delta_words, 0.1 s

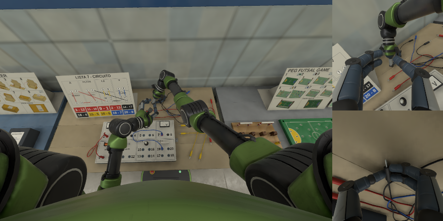R -50 826 510, 0 100 0, 79 0 62, 6, tips 0 -12 128, 12 11 130, -12 12 130. L -82 609 364, 23 33 92, 78 50 -38, 23, tips 0 21 145, 12 -19 146, -12 -19 147. Base. Head 0 62. Camera 825, 0 88 47, 100 0 0

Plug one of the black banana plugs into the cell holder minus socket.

R right 1 up 27 near 1 tipaway 0 close 6t500505498i500496498m500495498 L away 1 open 1t500500500i500500500m500500500 B500500500
